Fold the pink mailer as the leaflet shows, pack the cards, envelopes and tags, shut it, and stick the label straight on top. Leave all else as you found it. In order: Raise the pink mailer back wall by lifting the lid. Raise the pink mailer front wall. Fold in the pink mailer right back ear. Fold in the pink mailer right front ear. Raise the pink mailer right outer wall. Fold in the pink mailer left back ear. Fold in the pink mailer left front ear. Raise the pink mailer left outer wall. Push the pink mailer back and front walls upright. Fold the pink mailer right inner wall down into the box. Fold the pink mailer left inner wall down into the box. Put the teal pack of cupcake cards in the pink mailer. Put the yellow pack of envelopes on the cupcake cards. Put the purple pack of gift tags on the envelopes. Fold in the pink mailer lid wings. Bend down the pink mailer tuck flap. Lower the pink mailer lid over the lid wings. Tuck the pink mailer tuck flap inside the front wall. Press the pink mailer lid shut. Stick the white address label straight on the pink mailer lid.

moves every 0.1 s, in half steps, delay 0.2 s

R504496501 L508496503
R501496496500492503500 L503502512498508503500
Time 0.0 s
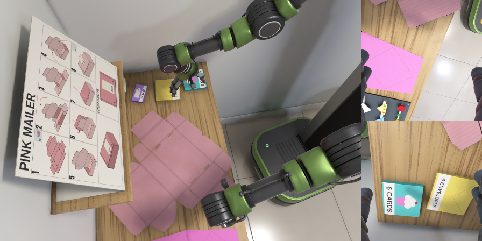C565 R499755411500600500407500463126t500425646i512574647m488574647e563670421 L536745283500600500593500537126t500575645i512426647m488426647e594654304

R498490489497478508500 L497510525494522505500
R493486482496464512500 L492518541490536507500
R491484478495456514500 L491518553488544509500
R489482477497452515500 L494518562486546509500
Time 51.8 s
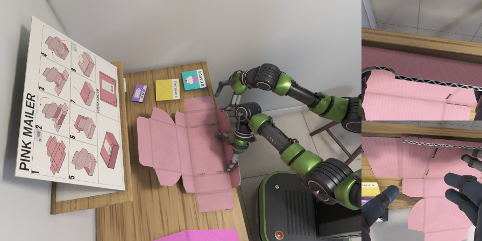C565 R532758395448581472541495409059t500461646i512536647m488538647e646726362 L537781347463593496520503402126t500575646i512427647m488426647e604706299

R466506512505472496500t500499500i500501500m500499500 L529498501501494498500
R464508508505472496500t500499500 L497498488i500499500
R459512505505472496500i500501500 L464498461502502494500t500501500
R455514504505472496500 L442498430501506488500
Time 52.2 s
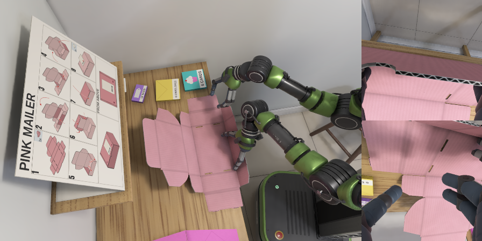C565 R528758398456583467554495416052t500465645i512534647m488534647e638726365 L543781348463593495523504403126t500575646i512426647m488426647e606708298

R450516500505474496500 L430498403503508482500
R447518498505472496500 L426496391503510480500i500501500
R444520496505472496500 L431500392503510482500t500499500
R438522494505472496500 L443506406502508484500
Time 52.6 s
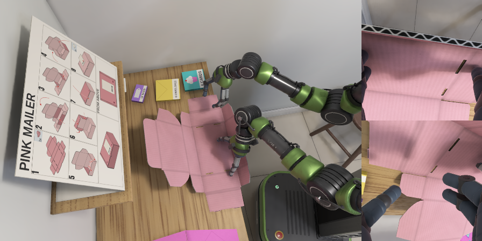C565 R521761399463585463566495425054t500464646i512535647m488534647e629724369 L535781339469595496521503402126t500576646i512425647m488426647e602710291

R434524488505472496500 L458514429501506488500
R430526483504474495500 L477522458
R429526478505474494500 L488522479
R429524472503474492500
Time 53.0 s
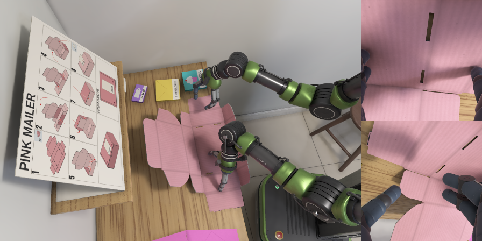C565 R511765398471587460576496435054t500464646i512535647m488534647e618721374 L526782325477597499517503401126t500575646i512426647m488426647e598711286

R430522463503474490500 L500516493
R433520456502476487500
R448528456502480487500
R471542466 Li500501501
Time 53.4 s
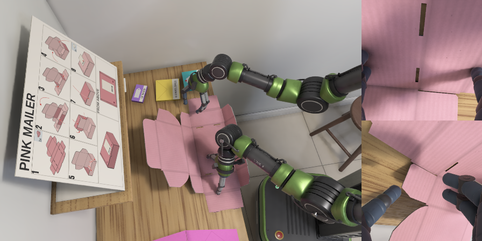C565 R501769394480588457584493446054t500464646i512535647m488534647e605715377 L525783324478597498517502401126t500575645i512425646m488426647e598710286

R496550475 Lt500501500
R516550482498500496500 Li500502501
R528532489498504496500 L501516496
R540508493495506494500
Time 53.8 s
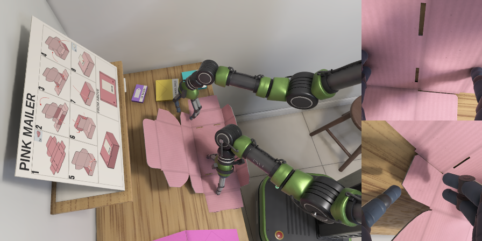C565 R496775389488589457587489452054t500464646i512535647m488534647e599712377 L525783324478598498517502401126t500575646i512425646m488426647e598710286

R546484494496510492500 Li500503501
R549470494493512490500
R548460486493518485500
R545456476490524480500
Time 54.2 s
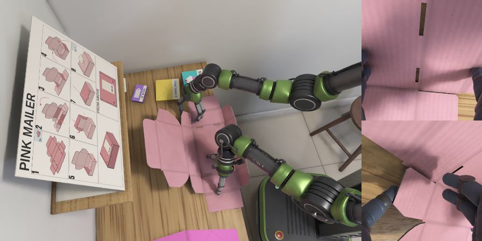C565 R502777388489589455585485450054t500463646i512535647m488534647e605715376 L525783324478598498516502401126t500576646i512425646m488426647e597710286

R541456465491532476500t500501500 Lt500499500i500503502
R533460459491538476500
R526466455493540475500
R518472451496542475500t500502500
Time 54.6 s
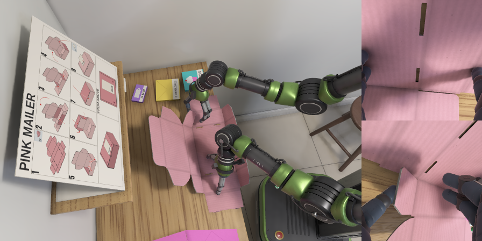C565 R509770384492587452576474440055t500463646i512535647m488534647e609717373 L525783324478598498516502401126t500576645i512425646m488426647e598710286

R512478450496542475500
R508484446496542475500 Li500504501
R504492444496542475500
R501498441498542476500
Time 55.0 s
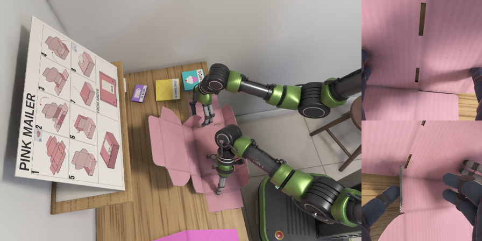C565 R512766377492587451557463426054t500463646i512535647m488534647e609718370 L525783324478598499516502401126t500575645i512425647m488426647e598710286

R499508437497540478500t500502499
R498520436497536483500 Li500504502
R496530438497528490500 Li500505502
R493536442497518498500t500501500
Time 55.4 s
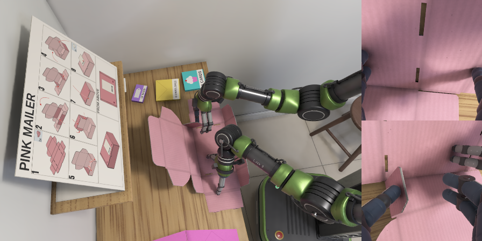C565 R512766368492587451534456417053t500464645i512535647m488534647e607717367 L525783324478598499516502401126t500576645i512425646m488426647e597710286

R488536452498510503500 Lt500498501
R483534463498504506500
R481528471498502506500t500500501
R481524479t500499501
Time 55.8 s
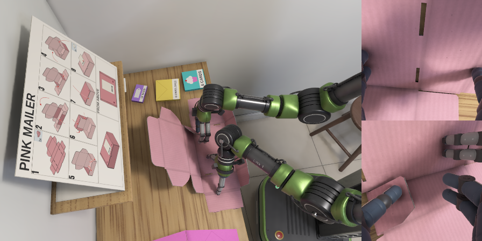C565 R510771360489586451525455415052t500465645i512535647m488534647e607717365 L525783324478598499516502401126t500576645i512425646m488426647e597710286

R489510492500500500500
R507486510500500497500t500499500 Li500506502
R520466530502498494500
R524452545502494494500 Lt500498502
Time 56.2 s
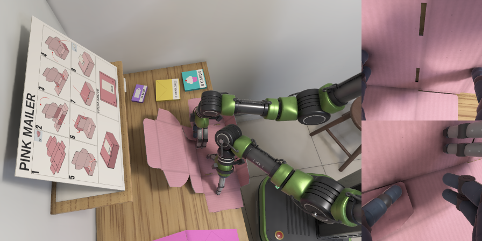C565 R508775357487586450525454415053t500465646i512535647m488534647e605717364 L525783324478598499516502401126t500576645i512425646m488426647e597710286

R521450555504486498500t500499500 Lt500497502i500506503
R513452560504476505500
R506450562503468512500 Li500506503
R502448561504462518500
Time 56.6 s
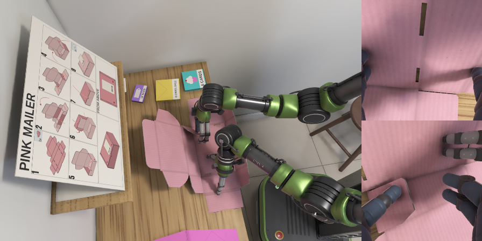C565 R511768364491587451528455415054t500464646i512535647m488534647e607717366 L525783324478598498516502401126t500576646i512425646m488426647e597710286

R499454552504466518500
R499468534 Li500507502
hold
Lt500497500
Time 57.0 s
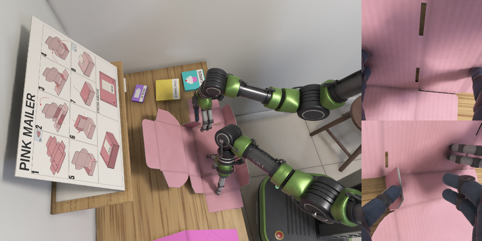C565 R512761373492587451546460421054t500464646i512535647m488534647e608717369 L525783324478598498516502401126t500575646i512425647m488426647e597710286

R498498499500498500500
R500498497 Li500507503
hold
Li500508503
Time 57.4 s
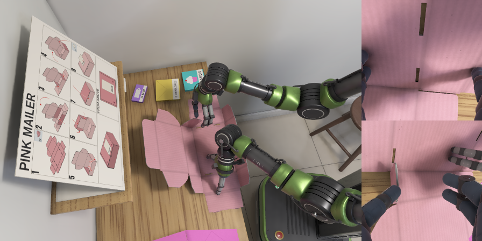C565 R512759375492587451549461422054t500464646i512535647m488534647e608717370 L525783324478598499516502401126t500576645i512425646m488426647e597710286

R500488507502494504500 Lt500497502
R498468523502482511500
R504462535500484513500 Lt500496502i500508503
R517472537496502509500 Lt500496502i500508503
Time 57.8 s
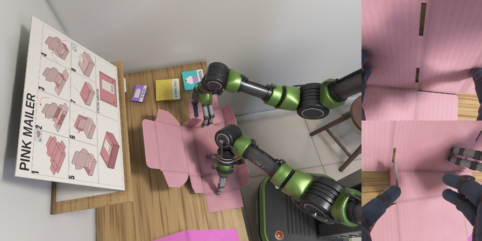C565 R512758376493587451552462424054t500464646i512535647m488534647e608717370 L525783324478598499516502401126t500576645i512425646m488426647e597710286

R531490533490524503500
R540502527487540498500
R544508525485546497500 Li500509503
R545510523485548494500 Lt500495502
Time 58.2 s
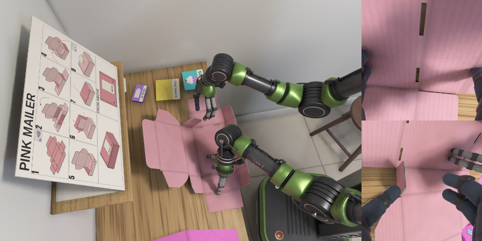C565 R515755381486585449549461422054t500464646i512535647m488534647e612719372 L525783324478598499516502401126t500576645i512425646m488426647e597710286

R545512523485548494500
R545510523485548494500
R545512523486550495500
R545512523486550495500
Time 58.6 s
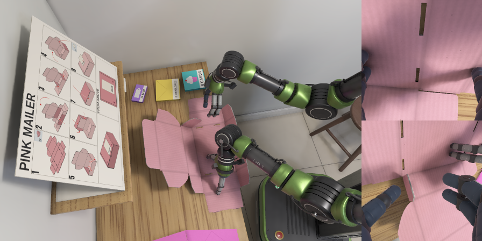C565 R521756385475581447527453416054t500464646i512535647m488534647e619721371 L525783324478598498516502401126t500576645i512425646m488426647e597710286

R545510523486550495500
R545510523485548494500 Li500510504
R543512522485548494500
R543510522485548494500
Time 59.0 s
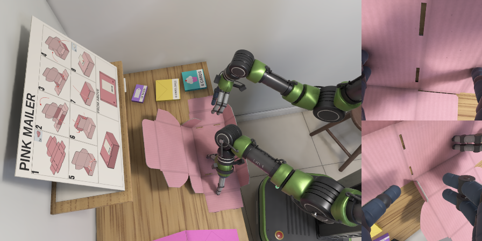C565 R528758389463578449503446416054t500464646i512535647m488534647e627724370 L525783324478598498516502401126t500575645i512425646m488426647e597710286

R545512520486548495500
R543510522486548495500
R545512520485548497500
R543510522485548497500
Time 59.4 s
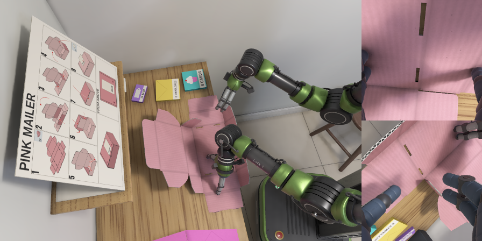C565 R535760393453575454481440422054t500464646i512535647m488534647e633725368 L525783324478598499516502401126t500575645i512425647m488426647e597710286

R545512520484548495500 Li500511503
R545510520485548494500
R537522515488542493500 Lt500494503
R522538504492528497500 Li500511504
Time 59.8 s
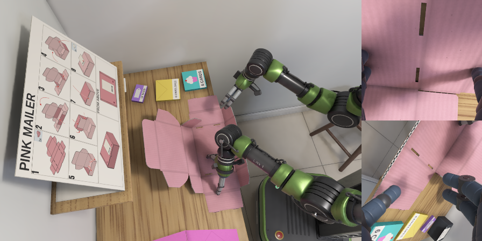C565 R541761396443572461461434435054t500464646i512535647m488534647e640726365 L525783324478598499516502401126t500576645i512425646m488426647e597710286

R506550492
R490554483500502500500
R474540478503494500500
R462518477503490500500 Lt500494502
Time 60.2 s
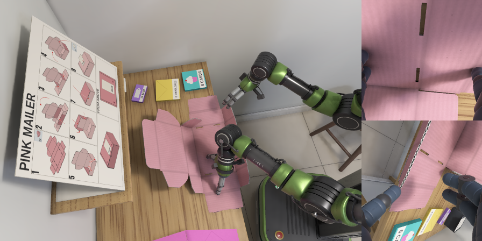C565 R543768397440572465453433443054t500464646i512535647m488534647e643726363 L525783324478598498516502401126t500575646i512425646m488426647e597710286

R454496471504484501500
R450480463505476504500 Li500512504
R453474453506468505500
R460472443510460507500t500501500
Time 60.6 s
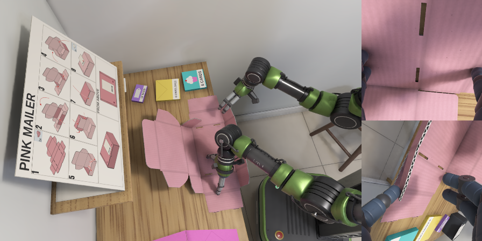C565 R537769393442572462457434438055t500463646i512535647m488534647e639726365 L525783324478598498516502401126t500575645i512425646m488426647e597710286

R473478435511456506500
R486482432511454508500
R496488432511452508500t500502500 Lt500493502
R506496435510452507500t500502499
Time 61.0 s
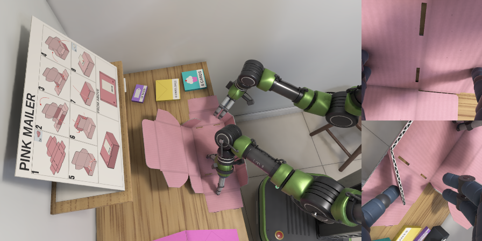C565 R532766384449573454474436427055t500463646i512535647m488534647e635725366 L525783324478598498516502401126t500576645i512425646m488426647e597710286

R511504441509450504500t500502499
R515510446508450503500 Lt500493503
R517516453507450500500 Li500513504
R522518457504450498500t500501500
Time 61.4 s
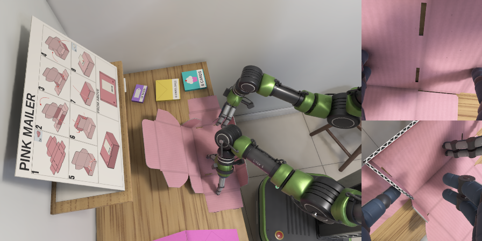C565 R533766375460574446496440420053t500464645i512535647m488534647e636725364 L525783324478598499516502401126t500575645i512425646m488426647e597710286

R526520462501450496500 Li500513505
R529522467496450495500
R533524472496450495500t500500501
R537524477498452499500 Lt500493503
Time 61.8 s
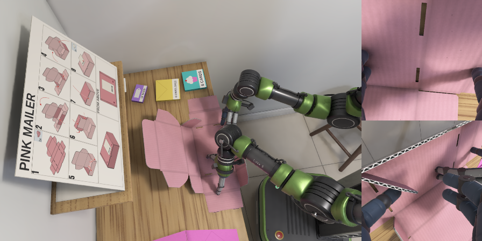C565 R537769368476575439516441421053t500465645i512535647m488534647e635725364 L525783324478598499516502401126t500575645i512426647m488426647e597710286

R537522483499456502500
R537520487501462506500 Li500513504
R533516492501470508500
R529514494502474511500
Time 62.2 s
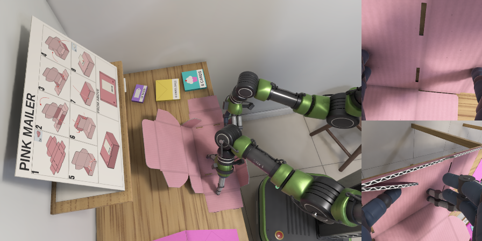C565 R543772365492575434535440428053t500464646i512535647m488534647e636725364 L525783324478598499516502401126t500575645i512426647m488426647e597710286

R517508497501488508500 Lt500492503
R497500500499508502500 Li500513504
R478488503499528494500
R461480506497540490500
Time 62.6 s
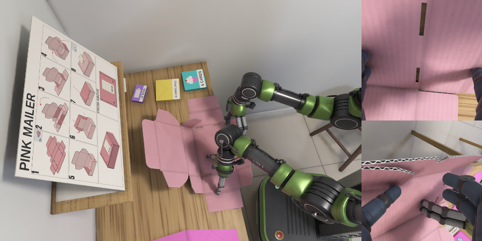C565 R546773365494575434544443431053t500464646i512535647m488534647e639726364 L525783324478598499516502401126t500575645i512426647m488426647e597710286

R456476510499546492500t500499500 Li500514504
R458474513499548494500
R463474520501548498500
R468472523502548501500t500499500 Li500514504
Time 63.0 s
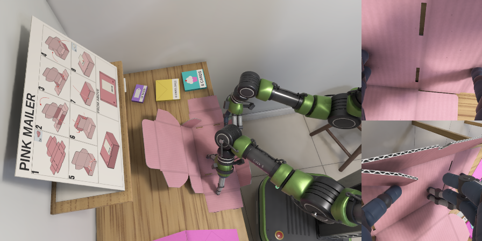C565 R540770367483575436525441424053t500465646i512535647m488534647e636725364 L525783324478598498516502401126t500575645i512426646m488426647e597710286

R471472529500548503500
R476470532499550502500
R479464539496548502500
R481454546493548500500
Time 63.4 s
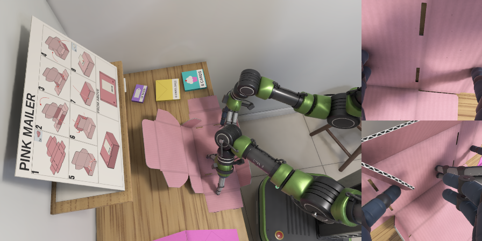C565 R535766371467575443506441420054t500464646i512535647m488534647e636725364 L525783324478598498516502401126t500575645i512426646m488426647e597710286

R485442551492546497500
R487430555492546494500 Lt500492504
R492434548494538495500 Li500515505
R495454534
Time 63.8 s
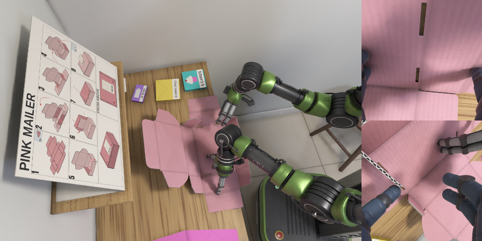C565 R532758379454573450485438423054t500464646i512535647m488534647e634725365 L525783324478598498516502401126t500575645i512426646m488426647e597710286

hold
Lt500492503
hold
hold
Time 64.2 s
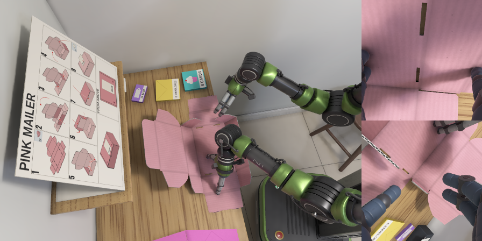C565 R531753384450573454476437426054t500464646i512535647m488534647e632725367 L525783324478598498516502401126t500575646i512426646m488426647e597710286

R506512505492512501500 L502498494t500492502
R514524515485524504500 L501480498
R521536523478534503500 L496466522501504498500
R523538527476538505500 L490460550502508497500t500496501i500510503
R526540529474540505500 L484478575501504498500t500504499i500495499
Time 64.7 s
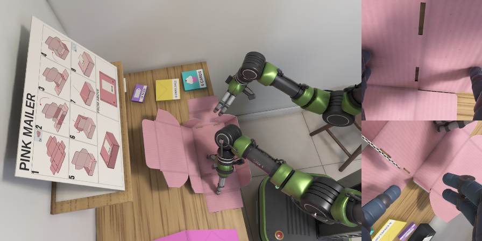C565 R532755385446570454472433431054t500464646i512535647m488534647e635725366 L525782324478598498516502401123t500570647i512434649m488426647e598710286

R526540529474540505500 L481506580500498503500t500507498i500488496
R524542528474540505500 L485524561499494504500i500488496
R523542527474540505500 L491528536i500492497
R523542527475540507500 L498530513t500502499
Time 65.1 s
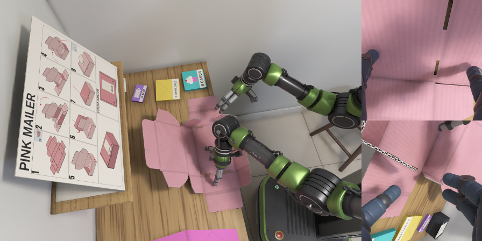C565 R535761390435563457461424448054t500464646i512535647m488534647e641726364 L522779334478598499515502401126t500572647i512432649m488426647e591701296

R525540526475540507500 L502528501
R525540526474540505500
R524542528474540505500
R521544528474540505500
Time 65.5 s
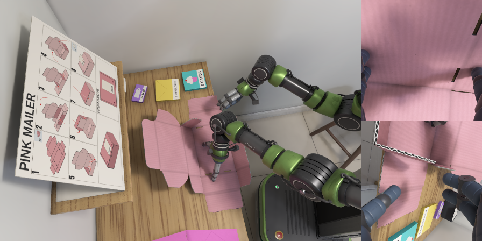C565 R538767394425555464455417468054t500464646i512535647m488534647e646726362 L521783338477597499517503401126t500576645i512426647m488426647e588696299

R518546526475538504500 Lt500498501
R503554517483530503500 Li500499500
R484560505
R465554497 Lt500497501
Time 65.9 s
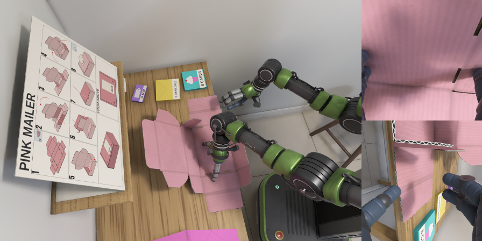C565 R541774399417548473453412489054t500464646i512535647m488534647e648726360 L521783338477597499517503401126t500577645i512427647m488426647e588696300

R453538493
R450514490500500500500 Lt500496501
R453494490501496498500
R464474491504492498500 Lt500496502
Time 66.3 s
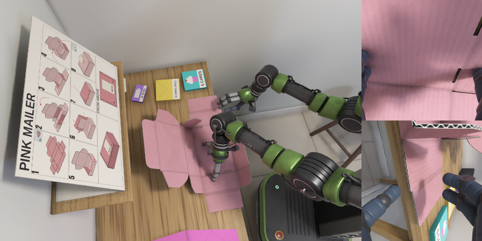C565 R536781399415547477453412494054t500464646i512535647m488534647e645726362 L521783338477597499517503401126t500577645i512426647m488426647e588696300

R477462488510488497500 L505516496
R486454485517482500500 Lt500495503
R492452477524476501500t500501500
R496454472530470503500
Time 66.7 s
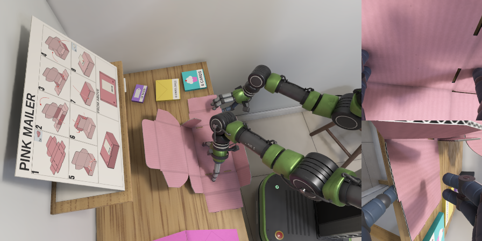C565 R531778397416549474452413490055t500462646i512535647m488534647e642726364 L521783338477597499517503401126t500577645i512426647m488426647e588696300

R499460467534468505500t500504500 Lt500494502
R502466464537466507500t500504499
R506470465537468510500t500505499
R509474464537468510500t500505499 Lt500493503
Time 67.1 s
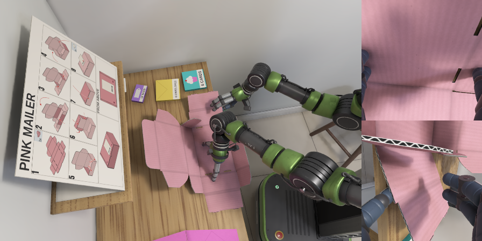C565 R531772393420552470456415470056t500461646i512535647m488534647e643726363 L521783338477597499517503401126t500577645i512426647m488426647e587696300

R509478464536468509500
R510482463536466509500t500505500
R511484461536466509500 Lt500493503i500501500
R514486461534466511500 Lt500492503
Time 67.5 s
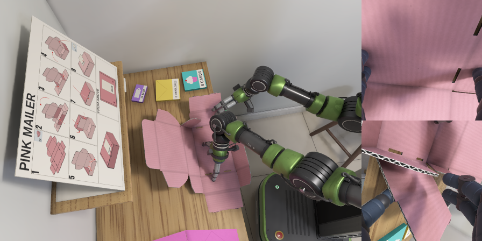C565 R532768388423555467467422447055t500463645i512535647m488534647e648726361 L521783338477597499517502401126t500576645i512425647m488426647e587695300

R515490459534468511500
R515492459533468512500
R514496461532470511500
R509498482515486506500 Li500502501
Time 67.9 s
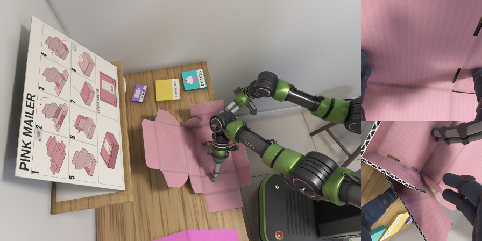C565 R534766382426557464482432429053t500464646i512535647m488534647e653726359 L521783338477597498517502401126t500576645i512425646m488426647e587695300

R499500504494506498500 Lt500492504
R492502524478522493500
R487504535470530490500 Li500503501
R487508538466532489500 Lt500491503
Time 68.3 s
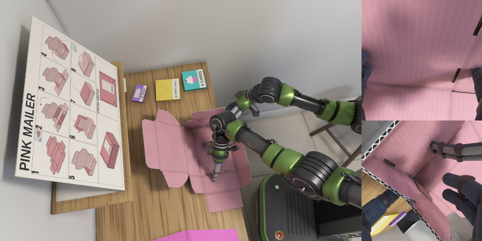C565 R535766380427558463489437423053t500465646i512535647m488534647e654726359 L521783338477597498517502401126t500576645i512425646m488426647e587695300

R487508538466532489500t500501499
R488512536464532488500 Li500503502
R489514534466532489500t500499500
R497516535464532491500 Li500504502
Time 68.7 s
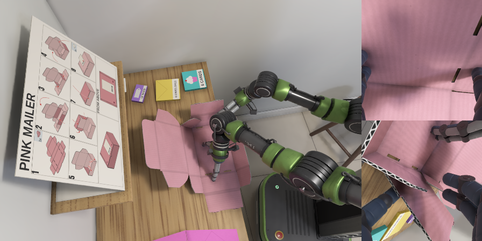C565 R533767386424555466474426438051t500467645i512535647m488534647e649726360 L521783338477597498517502401126t500576645i512425646m488426647e587695300

R510514537464532491500 Lt500491503
R535512536467530491500t500499500
R558506536473524493500t500499500 Li500505502
R554504525481516496500
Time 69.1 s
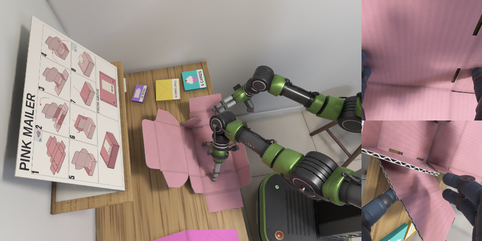C565 R532770391421553468461417459052t500465645i512535647m488534647e646726362 L521783338477597498517502401126t500576645i512425646m488426647e587695300

R537500515
R516500505496504499500
hold
Lt500490504i500506503
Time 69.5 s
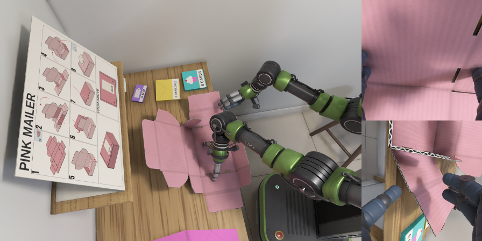C565 R540770395420551470456415471053t500465645i512535647m488534647e649726360 L521783338477597498517502401126t500576645i512425646m488426647e587695300

hold
R500496497503498500500t500496500i500504500m500504500 L505514496
R498486489511488498500t500487500i500512500m500513500 L505500496i500506502
R498472479520476497500t500479500i500520500m500521500 L504486495t500490502i500508501m500505500
R497460470528466496500t500474500i500526500m500526500 L497478488502508501500t500486500i500514500m500512500
